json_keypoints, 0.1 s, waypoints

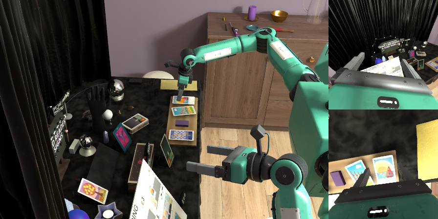R 582 -570 808, 18 1 -98, -1 -100 -1, 81. L 492 336 1215, 90 -38 -22, -43 -86 -28, 110. Base. Camera 531 1035 1857, 6 -81 -58, -100 -8 0
{"right": {"points": [561.0, -570.1, 925.9, 582.4, -518.8, 808.1, 581.8, -620.3, 807.5]}, "left": {"points": [384.4, 381.9, 1241.3, 464.4, 280.7, 1196.7, 520.3, 392.2, 1233.6]}, "base": [0.0, 0.0, 0.000]}

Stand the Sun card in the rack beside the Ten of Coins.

{"right": {"points": [558.7, -570.7, 894.2, 580.1, -519.4, 776.4, 579.4, -620.8, 775.7]}, "left": {"points": [384.2, 382.0, 1241.2, 464.3, 280.8, 1196.8, 520.1, 392.3, 1233.6]}, "base": [0.3, 0.3, 0.000]}
